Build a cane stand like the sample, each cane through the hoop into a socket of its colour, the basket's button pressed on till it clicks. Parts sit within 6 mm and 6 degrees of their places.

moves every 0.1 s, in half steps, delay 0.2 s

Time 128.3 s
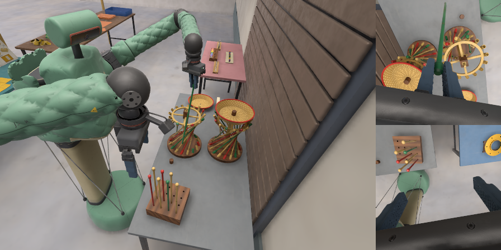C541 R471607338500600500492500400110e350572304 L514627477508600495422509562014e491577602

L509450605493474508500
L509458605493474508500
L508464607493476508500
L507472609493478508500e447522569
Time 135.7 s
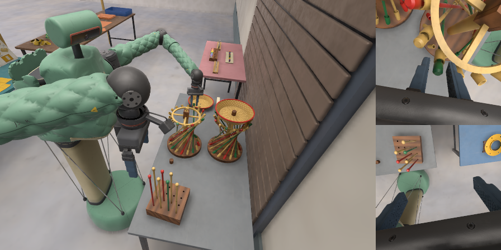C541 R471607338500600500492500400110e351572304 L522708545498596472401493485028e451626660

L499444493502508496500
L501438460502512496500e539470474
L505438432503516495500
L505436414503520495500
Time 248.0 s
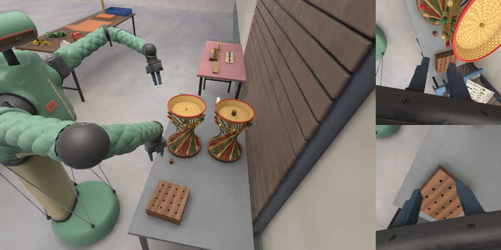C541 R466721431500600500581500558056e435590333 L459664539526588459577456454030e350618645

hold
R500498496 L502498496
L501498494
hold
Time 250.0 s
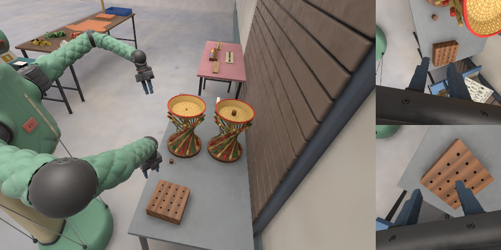C541 R463720401500600500577500563056e438590303 L449665508529588461580456460030e334618609

B486432516
B486433516
B487436516
B487437515
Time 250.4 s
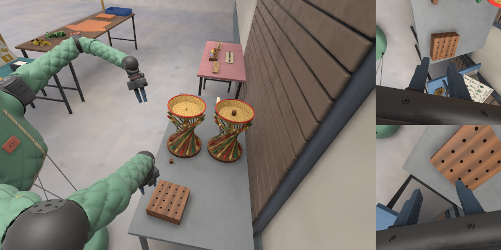C541 R462721379500600500574500567056e442590281 L443664485531588463582456464030e323618581

B488443514
R499498497 B489447512
B490451512
B491457510
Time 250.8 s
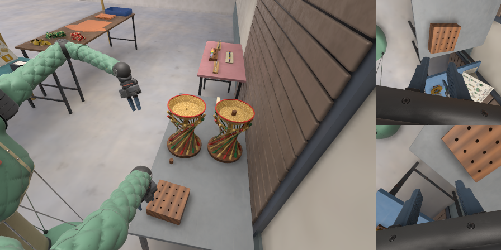C541 R462721360500600500571500570056e447590261 L438664465532588464584456468030e314619555

B492464509
B494471507
B496480505
B497488503
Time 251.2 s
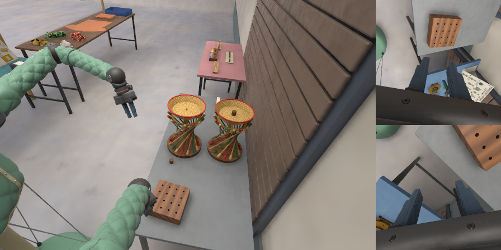C541 R463721346500600500569500572056e451590247 L436664451533588465585456470030e308619536

hold
hold
hold
hold
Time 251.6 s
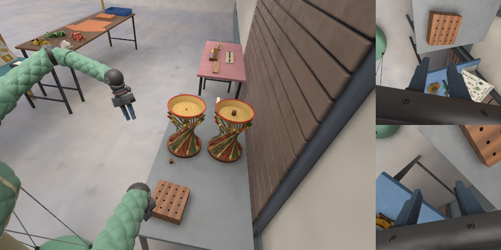C541 R463721343500600500569500573056e452590242 L435664448534588466585456471030e306619530

hold
hold
hold
hold
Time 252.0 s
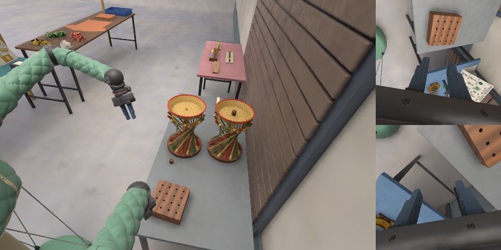C541 R463720344500600500569500573056e452590242 L435665448534588465585456471030e306618530

hold
L508524502504502502525
L521552502507504504526
L540570506509504505500
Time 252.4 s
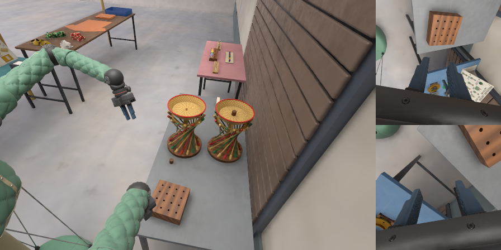C541 R463720344500600500569500573056e452590242 L435665448534588466585456470030e306618530

L556578514511504506500e578506490
L565574519512506507500e587502486
L572570523512506507500e594506482
L571568525511506506500e597510477
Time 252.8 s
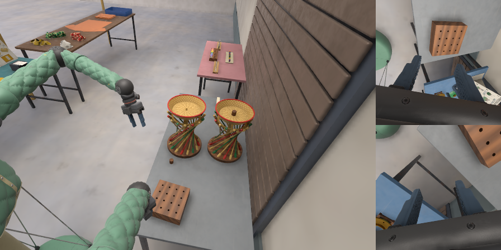C541 R463721344500600500569500573056e452590242 L445681451529591470585462465056e317620529

L568566525511506506500
L565570524511506508500
L561574522511504508500
L554580518511504506500e584526471
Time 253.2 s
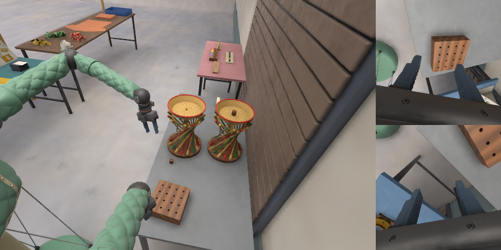C541 R463721344500600500569500573056e452590242 L461697457522595477585470458056e334621525

L548586517511506506500e581526469
L542592516512506507500e583532465
L534594514512506507500e573540467
L526596512511506506500e571542466
